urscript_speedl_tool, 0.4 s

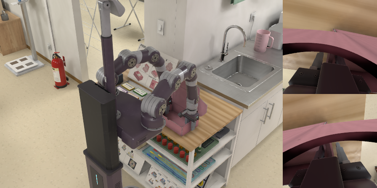R 303 1358 1598, 0 100 -1, 66 0 -75, 40. L 147 1362 1777, 0 100 0, 67 1 -74, 40. Base. Camera 1393, -1 57 82, 100 1 0

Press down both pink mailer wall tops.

speedl(in_tool([-0.009, -0.006, -0.087, 0.00, 0.00, 0.00]), a=5) # right
rq_move(92) # right
speedl(in_tool([-0.011, 0.005, -0.088, 0.00, 0.00, 0.01]), a=5) # left
rq_move(92) # left
set_base([0.000, 0.000, 0.000])
